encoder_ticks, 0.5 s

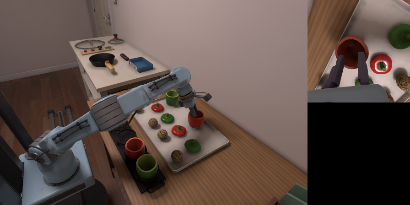R joints 48 51 70 73 -99 90 -137, 683 -212 89, 31 -33 -89, -75 -66 -1, 31. Torso joints 297. Camera 223 -631 587, 40 70 -59, 87 -50 0
2590,2628,2850,2877,926,3071,489,31,297

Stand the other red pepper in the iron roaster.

2587,2648,2837,2877,920,3050,502,40,297
